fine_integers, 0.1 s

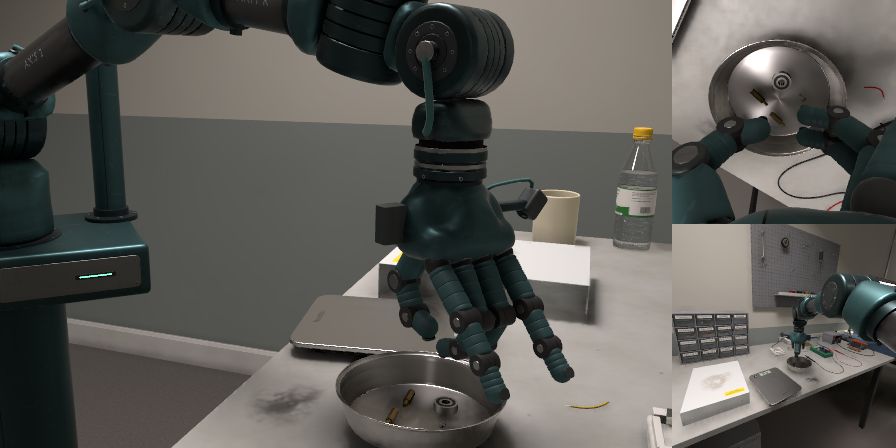R 705 364 830, 0 0 -100, 99 11 0, 21, tips 0 -21 128, 35 101 130, 12 18 131, -12 18 131, -35 102 129. Camera 1168 49 1064, -89 41 -22, 42 91 1
70525,36415,82970,20942,23402,-10,2068,0,-2080,12815,3454,10135,13037,1152,1808,13058,-1151,1808,13058,-3454,10247,12907

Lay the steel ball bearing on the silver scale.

70398,36661,82477,20902,23354,166,2031,0,-2119,12749,3454,10280,12897,1151,1796,13020,-1151,1796,13020,-3455,10311,12848
